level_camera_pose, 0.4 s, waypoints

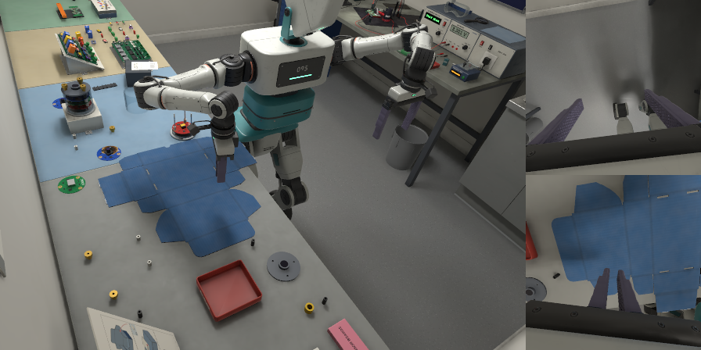R -39 813 857, 0 100 0, -23 0 97, 16. L 524 713 1048, 0 100 0, -86 0 -51, 128. Base. Camera 948, 8 68 73, 99 -11 0
R490703464500600500477500597016 L631678512500600500414500449128 B500500500

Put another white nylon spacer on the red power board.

R469702449500600500520500598024
